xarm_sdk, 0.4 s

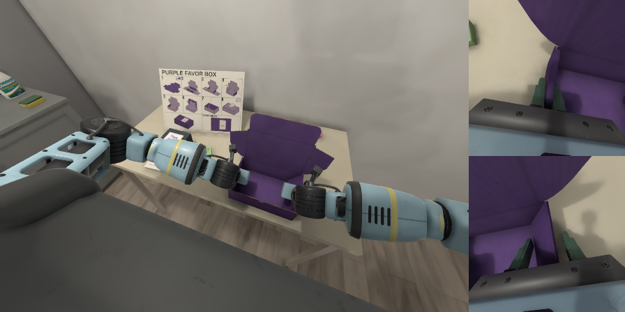R 503 -91 38, 59 1 -81, 1 -100 -1, 56. L 511 134 32, 60 -2 -80, -2 -100 1, 9. Base. Head 20 50. Camera 163 27 573, 61 22 -76, 34 -94 0
right.set_servo_cartesian([503.3, -90.8, 38.3, -179.6, -35.9, 0.1])
right.set_gripper_position(436)
left.set_servo_cartesian([510.7, 133.6, 32.3, 179.5, -36.6, -1.1])
left.set_gripper_position(71)
base.move(0.0, 0.0, 0.0)
head.move(20.1, 49.9)

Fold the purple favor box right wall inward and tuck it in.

right.set_servo_cartesian([504.0, -100.3, 36.8, -179.6, -37.2, -0.4])
right.set_gripper_position(377)
left.set_servo_cartesian([511.4, 135.6, 24.2, 179.4, -37.2, -0.7])
left.set_gripper_position(50)
base.move(0.0, 0.1, 0.0)
